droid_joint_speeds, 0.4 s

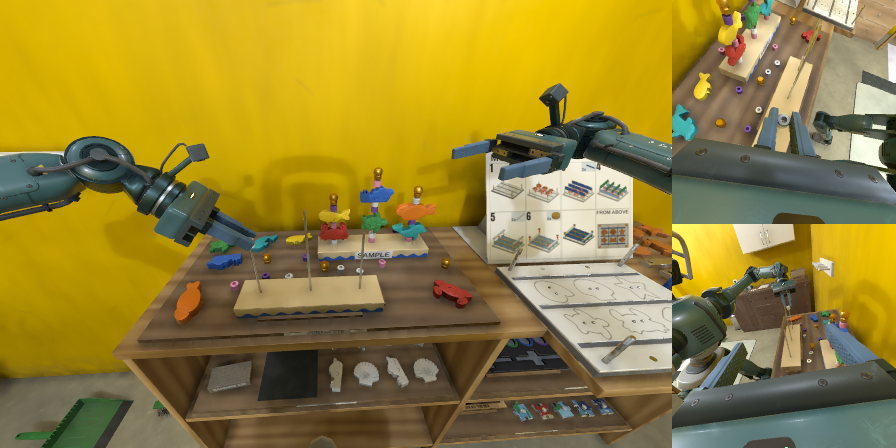R joints 108 55 -101 57 -2 98 -84, 504 -282 299, -13 98 -16, 99 14 1, 110. L joints 119 60 -110 107 -44 54 -45, 457 138 180, 13 -72 -68, -99 -17 0, 17. Torso joints 279. Base. Camera 119 -5 410, 86 -4 -52, -5 -100 0

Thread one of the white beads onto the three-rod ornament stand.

[0.00, 0.00, 0.00, 0.00, 0.00, 0.00, 0.00, 0.00, -0.02, 0.00, 0.00, 0.01, -0.01, -0.02, 0.00, 0.87, 0.000, 0.000, 0.000, 0.000]
